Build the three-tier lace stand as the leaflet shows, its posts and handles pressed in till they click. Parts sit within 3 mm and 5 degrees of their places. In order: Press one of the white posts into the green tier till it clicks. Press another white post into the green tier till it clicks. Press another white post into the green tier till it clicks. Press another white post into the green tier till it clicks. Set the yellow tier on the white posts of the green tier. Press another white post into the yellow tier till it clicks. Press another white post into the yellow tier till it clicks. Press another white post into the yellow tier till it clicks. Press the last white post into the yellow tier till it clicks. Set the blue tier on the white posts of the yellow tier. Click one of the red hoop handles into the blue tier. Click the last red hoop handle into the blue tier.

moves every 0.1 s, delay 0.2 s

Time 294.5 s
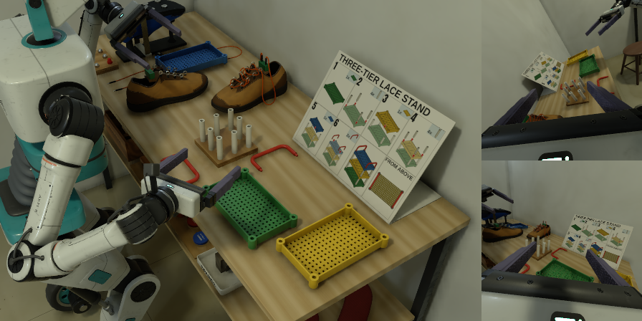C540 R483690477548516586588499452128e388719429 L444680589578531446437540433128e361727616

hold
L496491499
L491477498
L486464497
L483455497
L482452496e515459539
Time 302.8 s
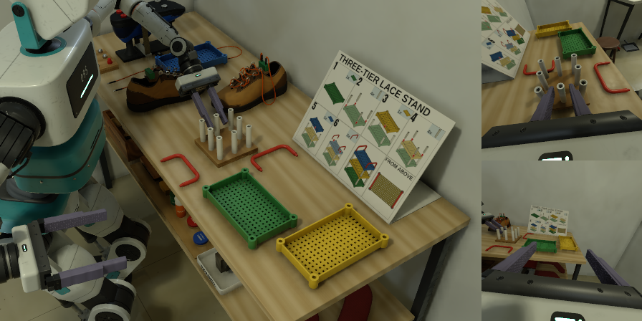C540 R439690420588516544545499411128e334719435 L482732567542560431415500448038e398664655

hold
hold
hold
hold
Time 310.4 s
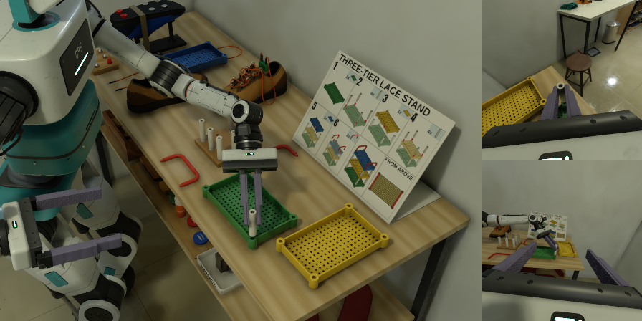C540 R439675420588516544545499411128e334704435 L506722456504560420400500496016e449688562

hold
L501500501
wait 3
L499504500
L499508500
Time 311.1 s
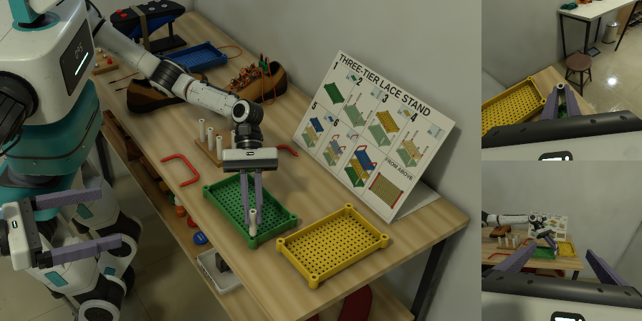C540 R439675420588516544545499411128e334704435 L506722457504560420400500496016e449688562

L499510500
L500509500
L500511500501500500500
L500512500502500500500
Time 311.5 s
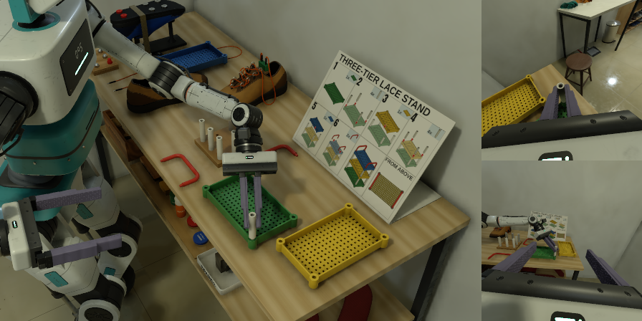C540 R439675420588516544545499411128e334704435 L506726457503560420400500496016e448689562

L499517501503500501500
L500521501504500502500
L500522501
L499522502
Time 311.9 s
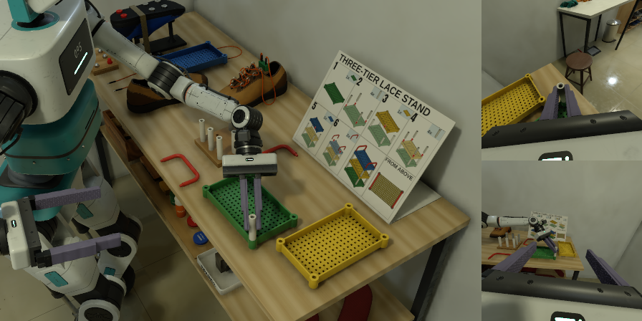C540 R438675420588516544545499411128e334704435 L506726456503561420400500496016e449688560

hold
hold
L500512502502500501500
L500503502500500500522
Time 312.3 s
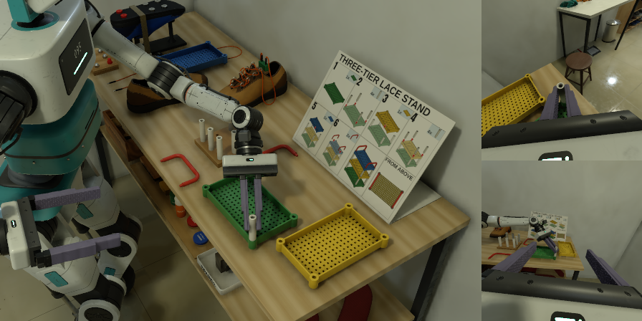C540 R438675420588516544545499411128e334704435 L506726456503560420400500496016e449688560

L500501501
hold
hold
L500500500500500500500
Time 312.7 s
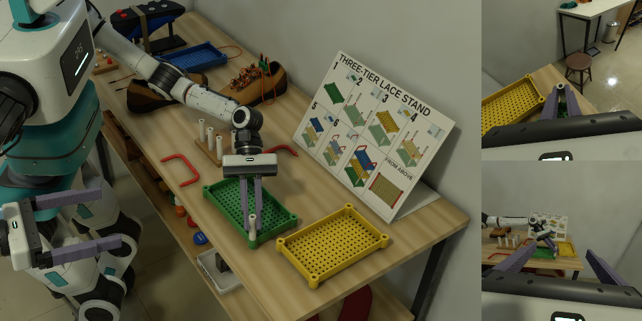C540 R439675420588516544545499411128e334704435 L506726456503560420400500496038e448689561

hold
hold
hold
L500488502e504497507
L500476504e507494510
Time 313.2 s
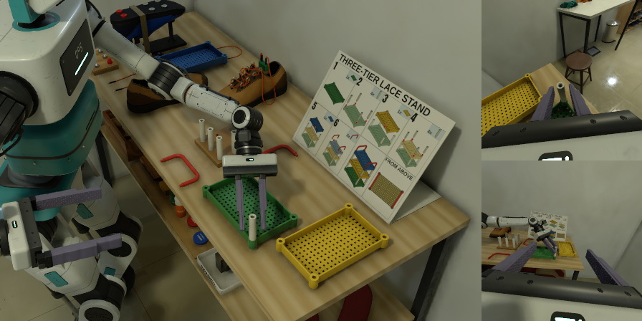C540 R439675420588516544545499411128e334704435 L506726456503560420400500496038e448689561

L500467506
L500462508
L501461510
L502465512
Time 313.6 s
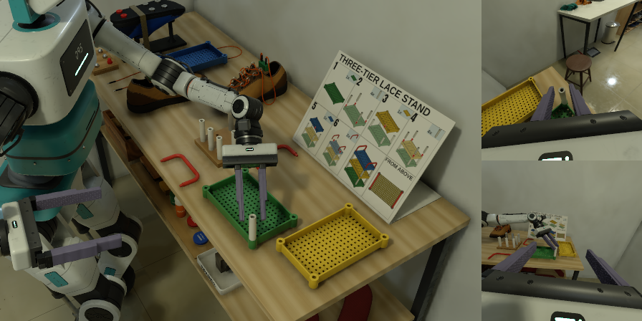C540 R439675420588516544545499411128e334704435 L506715458503560420400500496038e452686566

L502472511
L502481509
L501491504
L500497501
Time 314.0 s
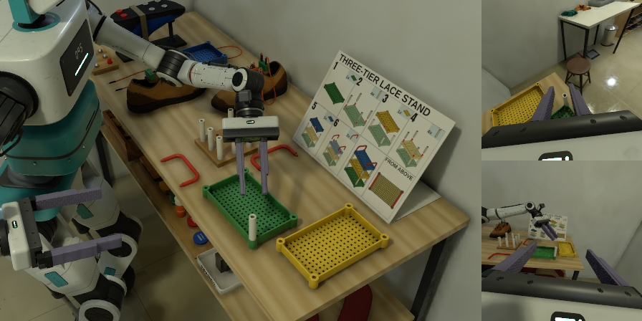C540 R439675420588516544545499411128e334704435 L507701463504560420400500496038e454682569

hold
hold
hold
hold
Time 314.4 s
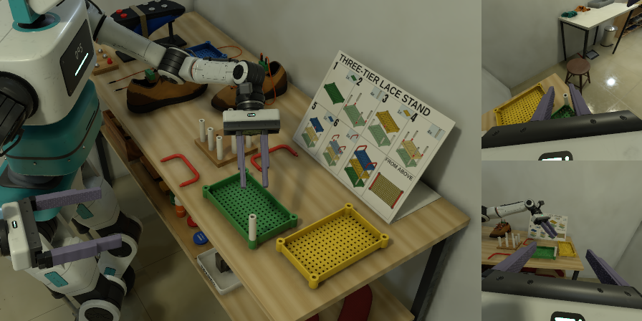C540 R439675420588516544545499411128e334704435 L507700464503560420400500496038e454682569

L500501499
hold
L500501500
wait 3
L500500500500500499500
L503500500501500497500
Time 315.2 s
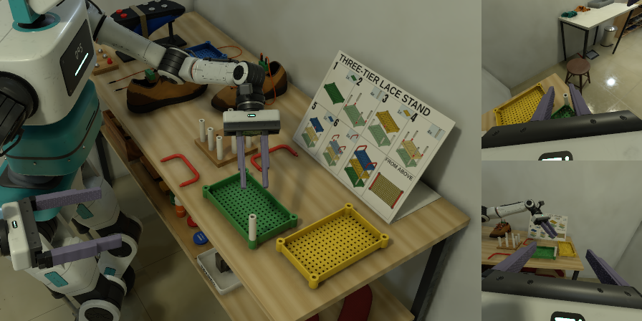C540 R439675420588516544545499411128e334704435 L507700464503560420400500496038e454682569

L507500500502501492500
L512499499503503486500
L517498499505504480500e504492503
L522496500507505474500
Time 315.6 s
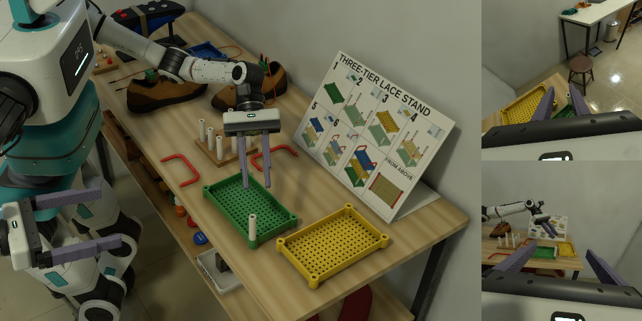C540 R439675420588516544545499411128e334704435 L510700464509561421401512498038e455681569

L526492500508507468500
L529487499510509462500
L530481498513511457500
L530474497516513452500
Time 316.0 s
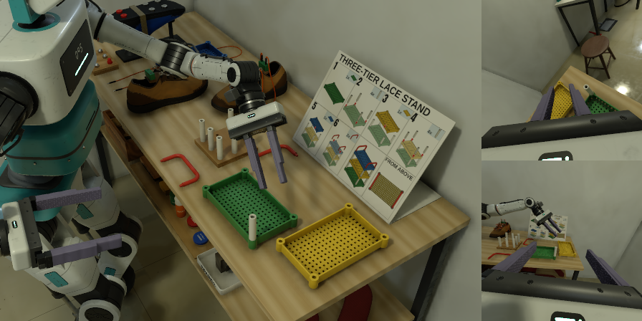C540 R439675420588516544545499411128e334704435 L521697463531561427418556512038e457677570

L527467495518515448500e507483505
L523462493521517445500
L517459491525518441500
L510458489528519439500
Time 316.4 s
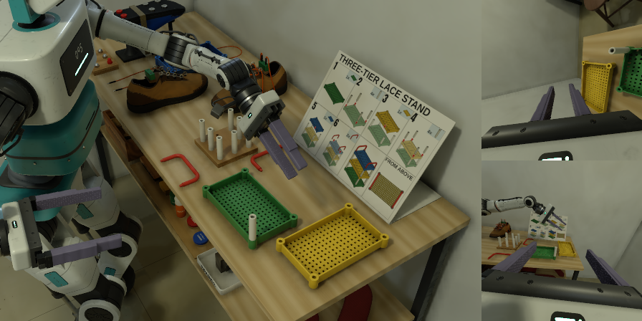C540 R439675420588516544545499411128e334704435 L533683461557545431485588545038e460670572

L501459488530519438500
L495464490532519437500
L490471492532517438500
L488478497532515440500
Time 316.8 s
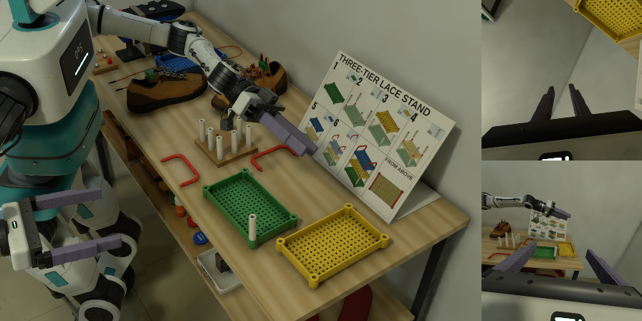C540 R439675420588516544545499411128e334704435 L534665456566516426567532567038e462662576

L488485502532513442500
L490492507531511445500
L491501511530510447500
L492508513530509448500
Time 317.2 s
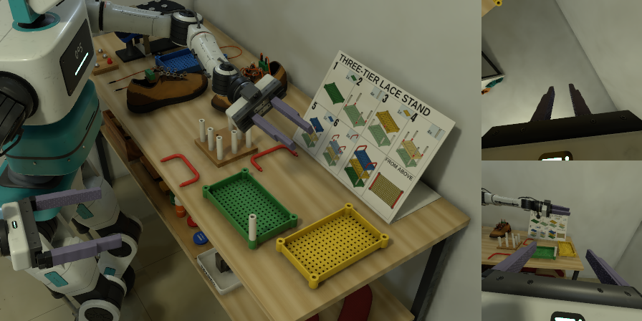C540 R439675420588516544545499411128e334704435 L529658457555499417565438543038e463658583

L492516515531509450500
L492523516531509453500
L493528518531509455500
L495533521531510458500
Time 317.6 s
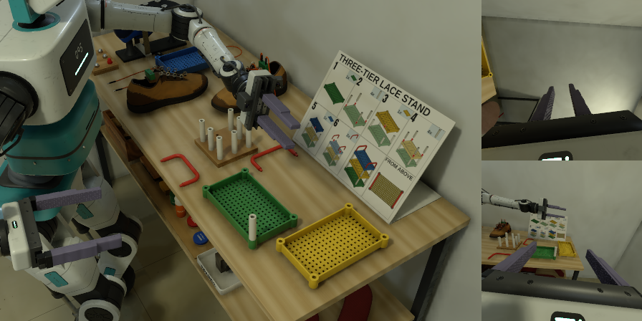C540 R439675420588516544545499411128e334704435 L525665463543503410501400497038e462659591

L498536523530510461500
L501537525529510465500
L503536527528509468500
L505533528526509471500e497499512
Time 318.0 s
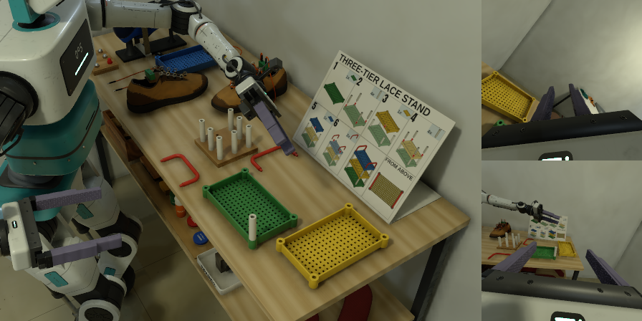C540 R439675420588516544545499411128e334704435 L524680473536522409443428460038e460658598

L506531527523508475500e497502510
L507529526521507479500e497500509
L506523524519507482500e497498509
L506519521516506486500e498499506
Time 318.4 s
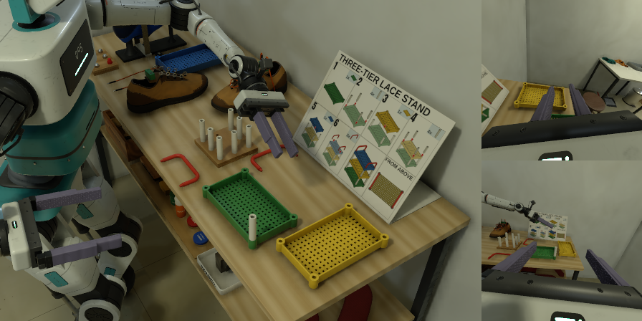C540 R439675420588516544545499411128e334704435 L527694485537539416417473451038e459658603

L505514517512504490500e499499504
L504510513508502493500
L502507508505502496500
L501502503502501498500
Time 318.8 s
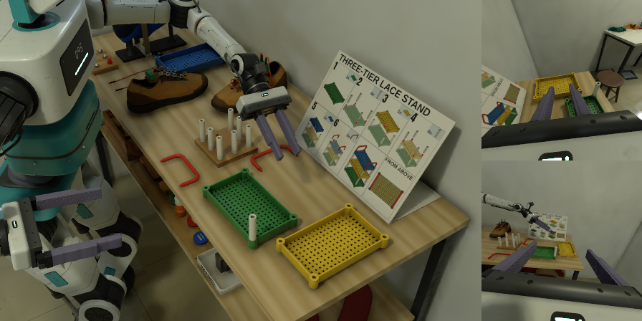C540 R439675420588516544545499411128e334704435 L529701493539548422411498454038e458657606

hold
hold
hold
L495502515501500501500
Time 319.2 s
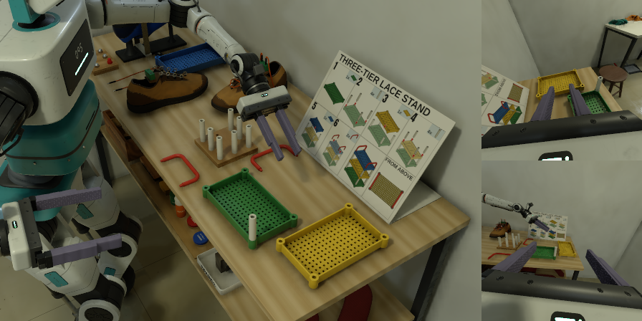C540 R439675420588516544545499411128e334704435 L529701494540549422411500455038e458657606

L488505531501501501500
L483506542501501501500
L479508546502502501500
L478508547
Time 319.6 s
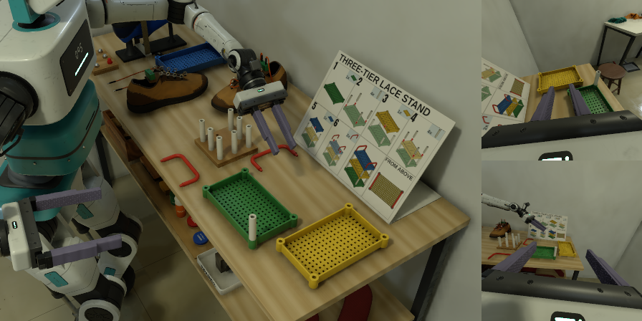C540 R439675420588516544545499411128e334704435 L525703505539550423411500455038e453658616

L477509548501502501500
L477508548502502501500
L477509548502502501500
L477509547501502501500
